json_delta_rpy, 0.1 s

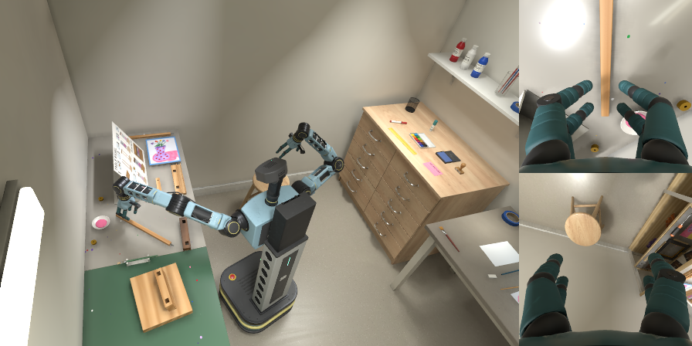R 321 -335 254, 35 1 -94, 0 100 1, 112, tips 19 -66 131, 19 66 131, -19 66 131, -19 -66 131. L 483 593 81, 0 0 -100, -44 90 0, 34, tips 19 25 131, 19 -25 131, -19 -25 131, -19 25 131. Base. Camera -738 850 1589, 52 -49 -70, -59 -80 12

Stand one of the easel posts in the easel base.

{"left": {"position": {"x": 0.3, "y": 0.6, "z": -11.1}}}
